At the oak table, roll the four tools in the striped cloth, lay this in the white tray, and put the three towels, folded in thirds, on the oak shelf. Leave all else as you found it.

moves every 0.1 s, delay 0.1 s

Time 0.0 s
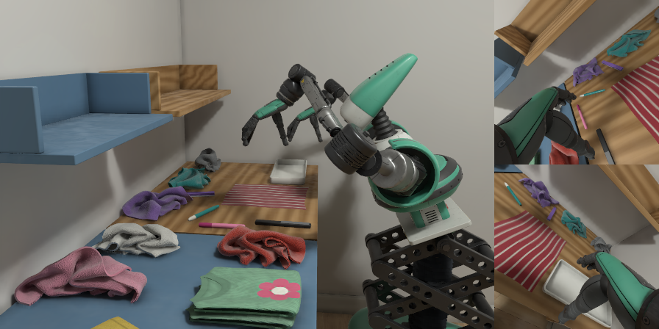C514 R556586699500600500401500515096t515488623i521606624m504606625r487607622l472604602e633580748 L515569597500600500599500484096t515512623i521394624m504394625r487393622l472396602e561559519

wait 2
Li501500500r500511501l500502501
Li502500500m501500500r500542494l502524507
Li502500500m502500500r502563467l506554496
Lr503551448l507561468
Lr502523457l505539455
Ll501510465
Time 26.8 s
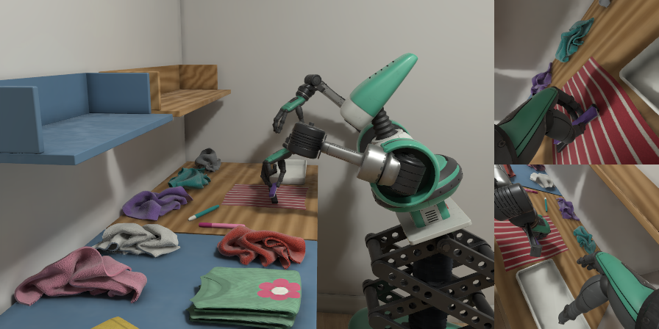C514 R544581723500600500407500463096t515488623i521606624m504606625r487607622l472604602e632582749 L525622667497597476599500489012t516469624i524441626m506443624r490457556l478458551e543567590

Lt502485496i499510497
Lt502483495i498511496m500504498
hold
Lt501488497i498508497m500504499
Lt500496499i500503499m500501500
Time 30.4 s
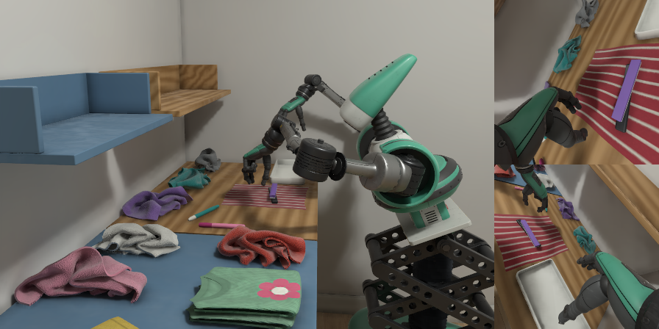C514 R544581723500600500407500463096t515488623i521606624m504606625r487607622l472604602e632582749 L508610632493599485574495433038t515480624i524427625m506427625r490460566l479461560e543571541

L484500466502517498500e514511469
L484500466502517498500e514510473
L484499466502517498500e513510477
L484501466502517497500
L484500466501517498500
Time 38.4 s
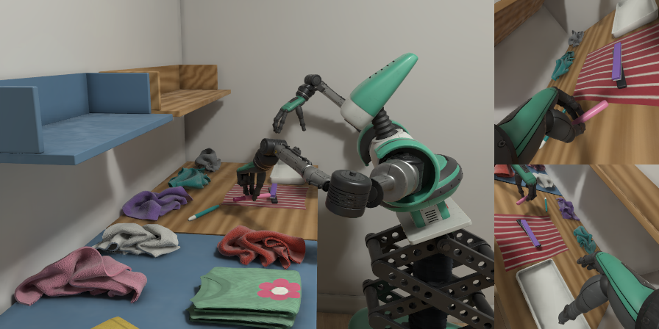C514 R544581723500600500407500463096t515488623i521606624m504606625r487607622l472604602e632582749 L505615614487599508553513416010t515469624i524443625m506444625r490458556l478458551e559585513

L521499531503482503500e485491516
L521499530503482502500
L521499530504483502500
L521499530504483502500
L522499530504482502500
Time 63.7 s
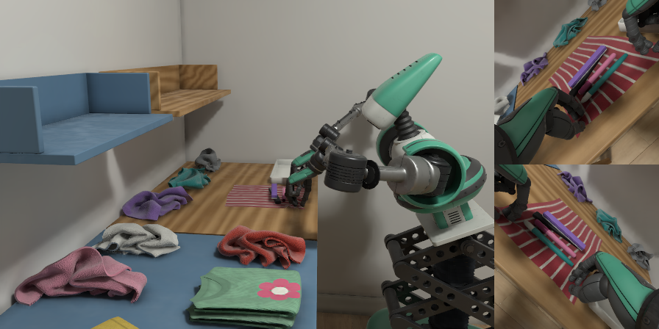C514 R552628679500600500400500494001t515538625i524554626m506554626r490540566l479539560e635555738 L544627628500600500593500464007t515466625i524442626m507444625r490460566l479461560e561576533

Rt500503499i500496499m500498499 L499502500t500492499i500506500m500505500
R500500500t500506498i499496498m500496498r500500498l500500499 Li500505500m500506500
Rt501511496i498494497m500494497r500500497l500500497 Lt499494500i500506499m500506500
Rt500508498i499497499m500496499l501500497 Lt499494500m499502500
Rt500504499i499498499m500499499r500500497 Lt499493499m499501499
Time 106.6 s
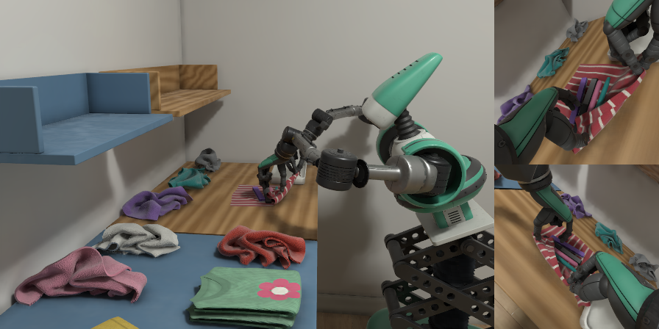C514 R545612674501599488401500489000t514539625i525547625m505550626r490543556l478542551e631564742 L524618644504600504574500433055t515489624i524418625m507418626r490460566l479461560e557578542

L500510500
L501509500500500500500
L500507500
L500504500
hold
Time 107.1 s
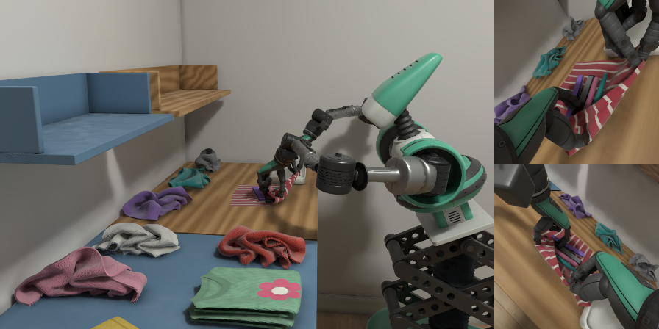C514 R545612674501599488401500489000t514539625i525547625m505550626r490543556l478542551e631564742 L523623645504600504572500431055t515489624i524418625m507418626r490460566l479461560e557580542

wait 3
Lt500497500i500503500m500503499
Lt500495500i500505500m500506499
Li500505500m500505500
Lt499496500i500505500m500505500
Lt499496500i500505500m500505500
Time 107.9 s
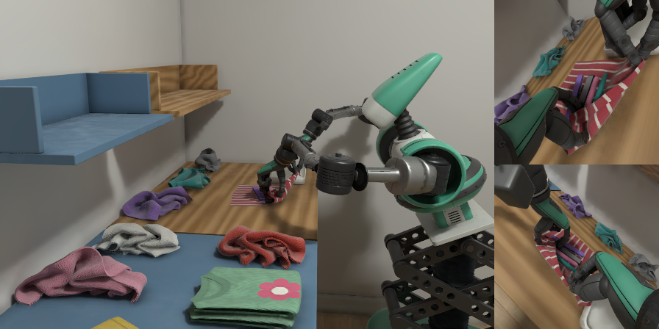C514 R545612674501599488401500489000t514539625i525547625m505550626r490543556l478542551e631564742 L523623645503600504572500431047t516485624i524422626m507423625r490460566l479461560e557580542

Lt500496500i500505500m500505500
Lt500496500i500506500m500505500
Lt500496500i500506500m500505500
Lt500496500i500506500m500505500
Lt500496500i500506500m500505500
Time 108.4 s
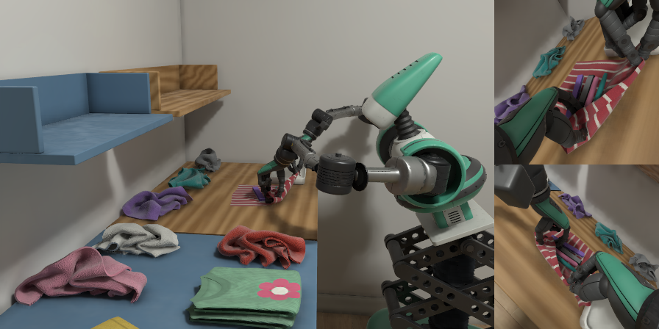C514 R545612674501599488401500489000t514539625i525547625m505550626r490543556l478542551e631564742 L523623645503600504572500431034t515479624i524430626m507431625r490460566l479461560e557580542

Lt500496500i500506500m500505500
Lt500496500i500506500m500505500
Lt500496500i500506500m500505500
Lt500495500i499506500m500505500
Lt500495500i499506500m500505500
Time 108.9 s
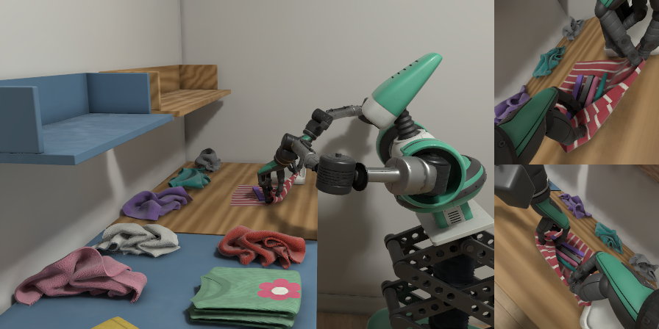C514 R545612674501599488401500489000t514539625i525547625m505550626r490543556l478542551e631564742 L523623645503600504572500431019t515473624i524440626m507438625r490460566l479461560e557580542

Lt500495500i500506500m500505500
Lt500495500i500506500m500505500
Lt500495500i500507499m500505500
Lt500495500i500507498m500505500
Lt500495500m500505500
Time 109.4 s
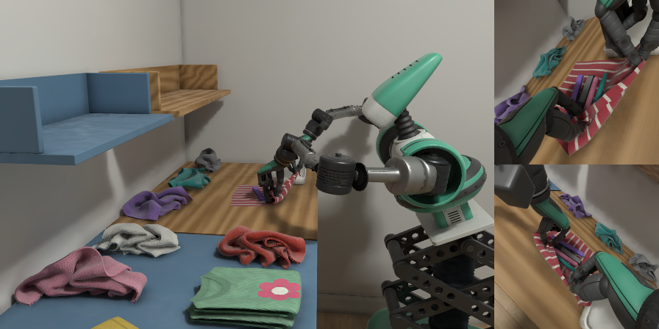C514 R545612674501599488401500489000t514539625i525547625m505550626r490543556l478542551e631564742 L523623645503600504572500431004t515466624i524448626m507446625r490460566l479461560e557580542

Lt500495500m500506500
Lt500494500
Lt500493499
Li499500500m499504498
Lt501489496i498503499m499507496r500500498l500500498
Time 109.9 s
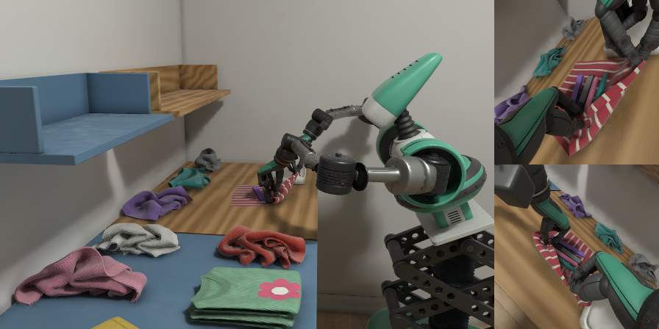C514 R545612674501599488401500489000t514539625i525547625m505550626r490543556l478542551e631564742 L523623645503600504572500431000t515463626i525452625m507450627r490460566l479461560e557580542

Lt501488496i498504499r500500497
Ll500500497
Lr500500497
Lr500500497l501500498
Lr500500497l501499498
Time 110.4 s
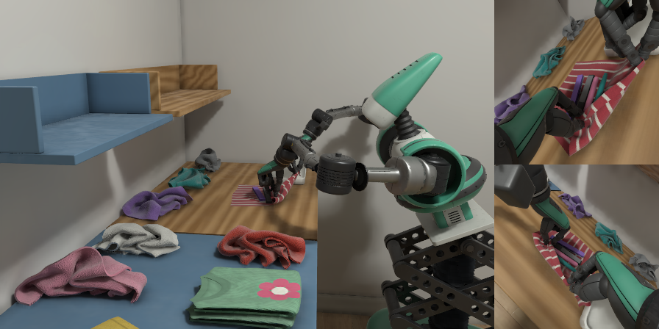C514 R545612674501599488401500489000t514539625i525547625m505550626r490543556l478542551e631564742 L523623645503600504572500431000t515463625i524451625m507451627r490460563l479460557e557580542

Lr500500497l500499498
Lt501487496l500500498
L501498499500499500500t501486495i498505498m498508496r500499497l500500498
L502496498l500499498
L503492497500497500500l500499498
R500499499 L504488496500495500500r499499499
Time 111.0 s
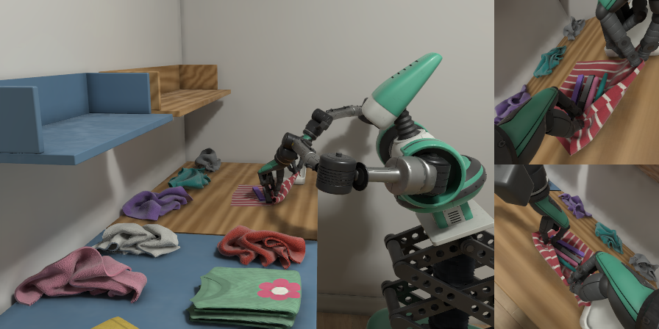C514 R545612674501599488401500489000t514539625i525547625m505550626r490543556l478542551e631564742 L524622644503600504573500432000t515463625i524451625m506451626r491459557l479459552e557580542

L505486494500494500500t501485495l500499499
R501500499 L506485493500494500500r499499499
R501501499 L508487493500493500500r500499499
R501501498501500500500 L510489493500493500500t502484495i498506498m499508496r500498499
R502502498502500500500 L512493491500493500500e504491494
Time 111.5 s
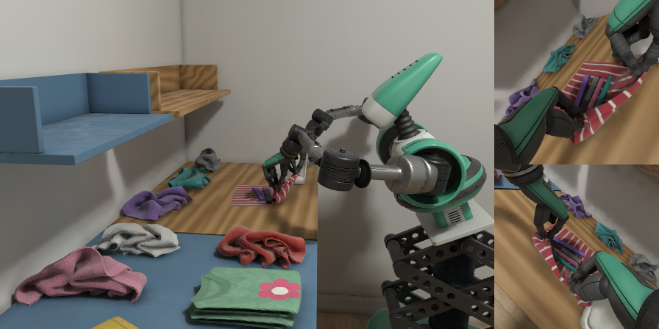C514 R545612673501599488401500489000t514539625i525547625m505550626r490543556l478542551e631564742 L527616641503600505581500441000t515463625i524451625m506451626r490458556l478458551e558577540

R503502498503500500500 L513496490500492500500t502483495
R504502498 L515498490500492499500t502483494m500509495
R504503498502500500500 L515499490499492499500t502482494i498506497
R503503498503500501500 L514499490499492500500i498507497
R503504498 L514500491500493500500
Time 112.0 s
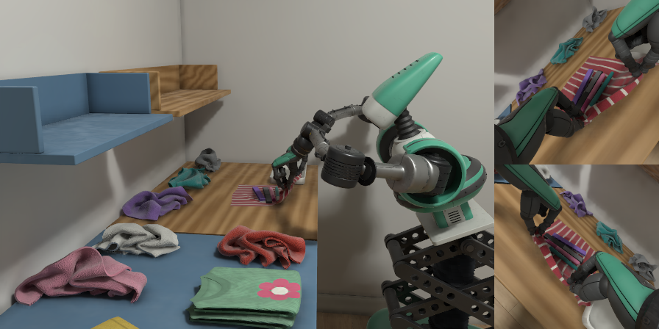C514 R547614673501600492401500489000t514539625i525547625m505550626r490543556l478542551e631563741 L534614636503600505588500453000t514463625i523452625m506451626r490457556l478458551e560574536

R504506498502500500500 L514503492500494500500t502481493
R505508498 L513506493m499510495
R506510499 L513509494t502480493i498507497
R507512499 L512512494500499499500
R507513498 L511513494t503479492i498507497m501510494e502503494
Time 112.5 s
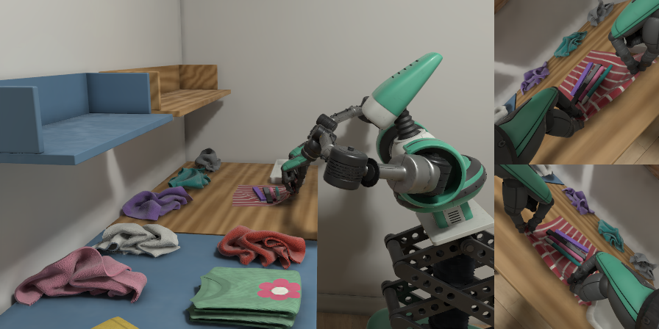C514 R549618672501600495401500489000t514539625i525547625m505550626r490543556l478542551e630563741 L541617632502600505591500459000t514463625i523452625m504452626r490457556l478458551e561574533

R506512498 L511512494e502502496
R506512499 L511511495t502478492e502502495
R506510499 L510510495i497508497
R504507499 L507507496t502477492
R502505500 L505504498t502477491
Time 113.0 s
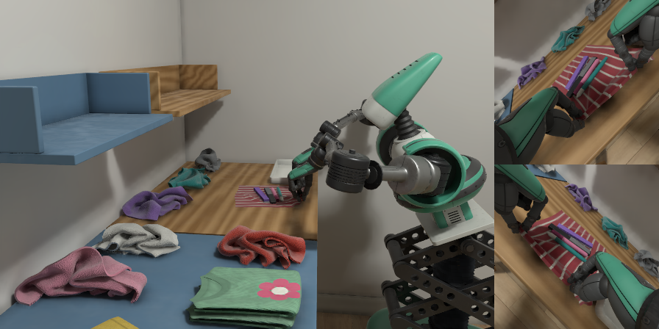C514 R552624671501600494401500489000t514539625i525547625m505550626r490543556l478542551e631566742 L546623629502600505592500460000t515463625i524452625m508451626r490457556l478458551e562576531

L502502499t502476491i497509496m497511493
hold
Lm498512493
Lt502477491i496511496
hold
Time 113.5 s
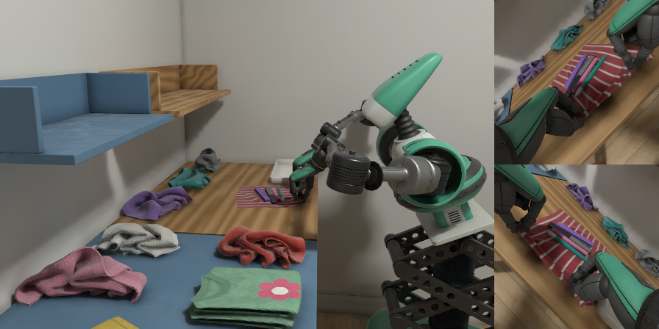C514 R553625671501600495401500489000t514539625i525547625m505550626r490543556l478542551e631566742 L547624629502600505592500460000t516461625i525450626m504452626r490457556l478458551e563576530

Lt502477490
Lt502476490m500511494
hold
Rt503521491i496492496m500490493 Lt501478491i496509496m500509494
Rt502509496i499503500m501500497r500499502l501498502 Lt499491495i498499499m498499497r500502504l501502502
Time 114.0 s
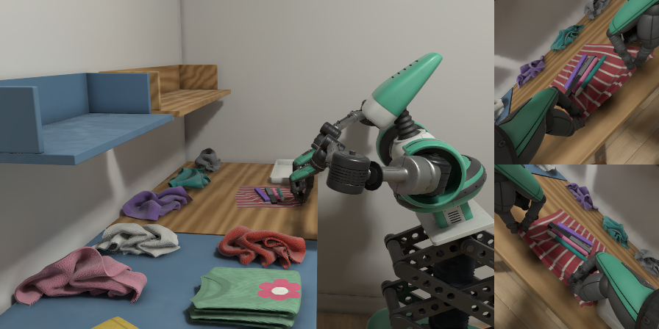C514 R553625671501600495401500489000t514539625i525547625m505550626r490543556l478542551e631566742 L547624629502600505592500460000t517461625i525451625m508452626r490457556l478458551e563576530

Rt501492499i500514501m501513499r500498507l501498506 Lt498507499i500485502m499485500r500504505l501503504
Rt501484500i499518500m500517499r500499505l501498507 Lt498514499i501482501m500481500r500502509l501502507
Rt500481501i499519500m500517500r500499503 Lt499516501i500480500m499480501r500501506l500501506
Rt500489501i499511500m500509500r500500502l500500503 Lt500510501m499490500r500500504
Rt500497500m500502500l500500502 Lt500503500i500495498m499497500r500500502
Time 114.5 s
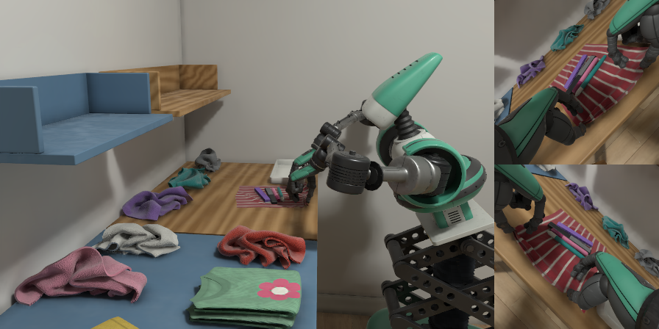C514 R553625671501600495401500489029t515525624i524568625m507569625r490541562l479539558e631566742 L547624629502600505592500460028t515475624i524433626m507432625r490460565l479461559e563576530

Ri499500500r500500502 Li500500499
Ri500499500r500500502
hold
Rr500500502
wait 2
R500498500 L500498500
R500495500 L500495500
R500489500 L500490500
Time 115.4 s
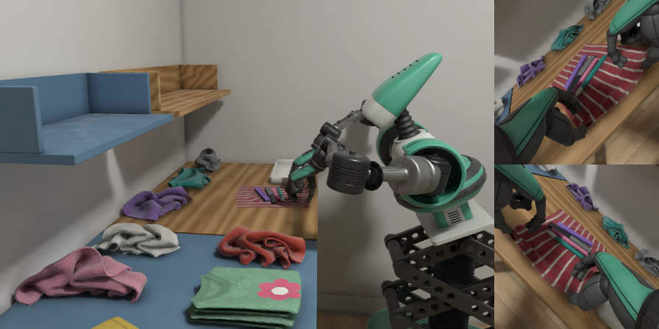C514 R553625671501600495401500489030t515524624i524569625m507569625r490541566l479539560e631566742 L547624629503600505592500460030t515476624i524431625m506431625r490460566l478461559e563576530

R500485501 L500486500
R498482503 L498484501
R495481505501500499500 L496484501499499500500
R490483510501500498500 L491486503498498498500
R485486515501500497500 L486488504498497497500
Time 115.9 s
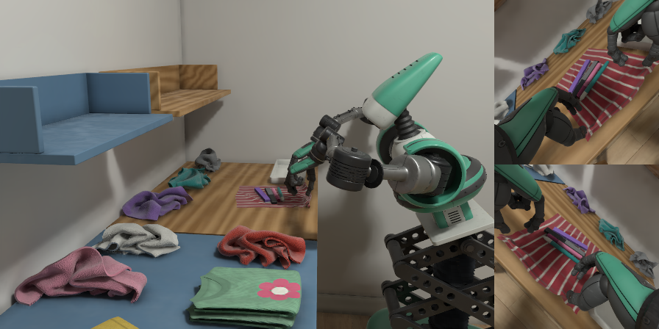C514 R552618672501600495401500489030t515524624i524569625m507569625r490541566l479539560e632564742 L546618629502600505592500460030t515476624i524431625m506431625r490460566l478461559e563574531

R481488519501500496500e494498498 L482491506498496497500
R479489521502500496500 L481492506497496496500e495494514
R479491522502500495500 L480493506497495496500e496491514
R478489522502500496500 L479492506497495496500
R479490522502500496500 L480493506497495496500
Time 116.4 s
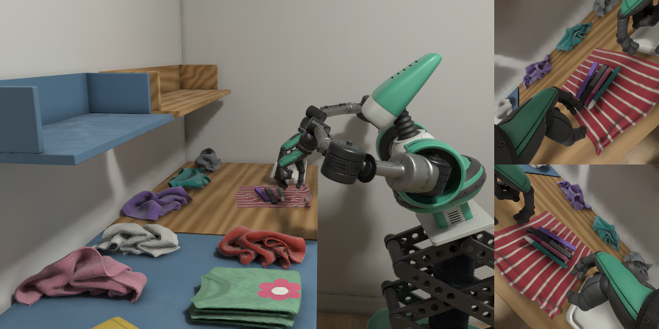C514 R543612681507600497401507489030t515524624i524569625m507569625r490541566l479539560e629561740 L538613631509600501594492466030t515476624i524431625m506431625r490460566l478461559e560571537

R479491521502500496500 L480493506498496497500
R480491520502500496500 L481493505498496497500
R482492517502499497500 L483494504498496497500
R488494512501500498500 L489496503498497498500
R493496507501500499500 L494498502
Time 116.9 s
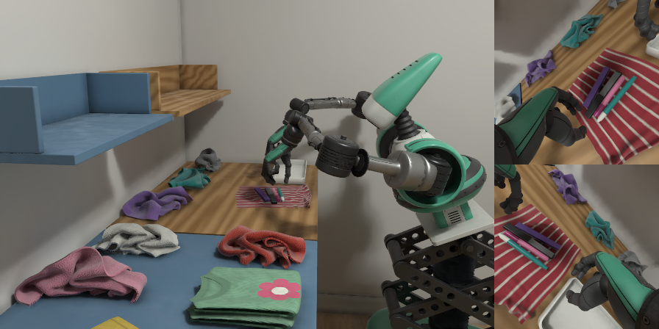C514 R531607693516599501402516489030t515524624i524569625m507569625r490541566l479539560e622557737 L527609634516599497595483475030t515476624i524431625m506431625r490460566l478461559e558569546

L497498501
R500499501
hold
hold
L499500502500499500500t500499500i500502500m500501500
